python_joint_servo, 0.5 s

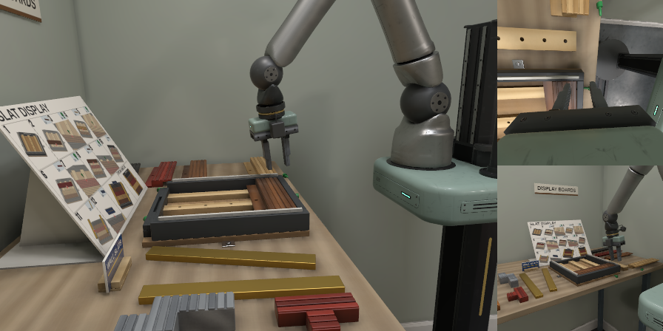R joints -4 19 -2 124 -7 45 -88, 418 -9 938, -13 -11 -99, -99 -9 14, 36. Torso joints 527. Base. Camera 598 884 1150, -11 -97 -23, -99 12 -3
arm.servo_j([-0.072, 0.340, -0.041, 2.159, -0.127, 0.785, -1.536])
arm.gripper.move(0.036)
torso.move(0.527)
base.move(0.000, 0.000, 0.000)

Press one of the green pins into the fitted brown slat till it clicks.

arm.servo_j([0.383, 0.360, -0.007, 2.160, 0.252, 0.860, -2.298])
arm.gripper.move(0.016)
torso.move(0.526)
